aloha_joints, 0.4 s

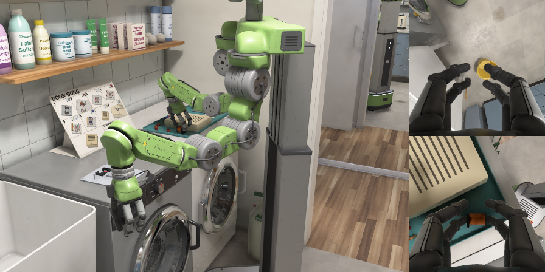R joints 46 -31 91 47 104 141 -51, 275 -516 896, -29 -19 -94, -56 83 0, 29, tips 18 -23 147, 18 22 146, -18 26 147, -18 -26 148. L joints 38 10 60 49 70 -165 -22, 450 513 950, -5 6 -100, -55 83 8, 24, tips 18 20 147, 18 -20 146, -18 -20 146, -18 20 146. Torso joints 691. Base. Camera 321 1528 1573, -7 -94 -34, -100 7 0
[0.667, 0.170, 1.042, 0.859, 1.226, -2.881, -0.379, 0.19, 0.018, 0.020, 0.147, 0.018, -0.020, 0.146, -0.018, -0.020, 0.146, -0.018, 0.020, 0.146, 0.795, -0.543, 1.580, 0.829, 1.821, 2.458, -0.885, 0.23, 0.018, -0.023, 0.147, 0.018, 0.022, 0.146, -0.018, 0.026, 0.147, -0.018, -0.026, 0.148, 0.691, 0.000, 0.000, 0.000]

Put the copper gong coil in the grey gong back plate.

[0.666, 0.172, 1.040, 0.859, 1.225, -2.880, -0.379, 0.18, 0.018, 0.020, 0.147, 0.018, -0.020, 0.147, -0.018, -0.020, 0.147, -0.018, 0.020, 0.147, 0.694, -0.433, 1.651, 0.663, 1.694, 2.629, -0.860, 0.23, 0.018, -0.023, 0.147, 0.018, 0.023, 0.146, -0.018, 0.015, 0.144, -0.018, -0.014, 0.144, 0.691, 0.000, 0.000, 0.000]
